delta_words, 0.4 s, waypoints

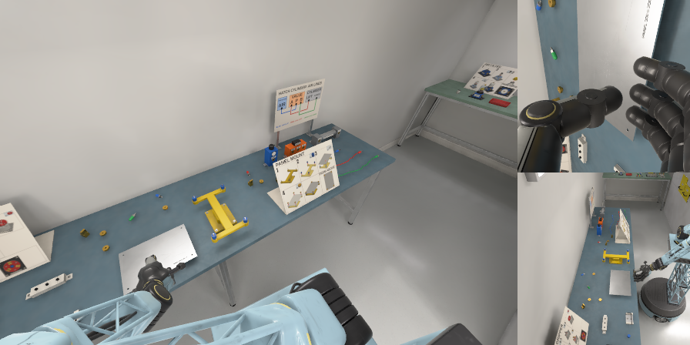R -392 796 334, -40 65 64, 35 76 -55, 9, tips 0 7 164, 30 39 178, 0 39 178, -30 38 178. Base. Camera 928, 0 67 74, 100 0 0

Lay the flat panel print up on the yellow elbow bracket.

R left 8 down 61 away 8 tipaway 0 close 1t500500500i500501500m500500500r500501500 B500500500
